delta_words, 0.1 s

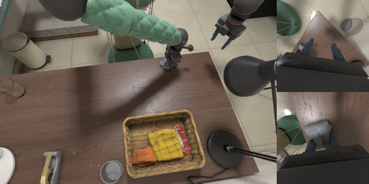R 186 722 504, 0 100 0, 25 0 -97, 40. L 402 557 514, 0 100 0, 57 0 -82, 60. Base. Camera 740, -1 92 40, 100 1 0

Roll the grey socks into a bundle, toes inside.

R up 16 near 1 tipaway 0 close 1 L right 0 tipaway 0 B500500500
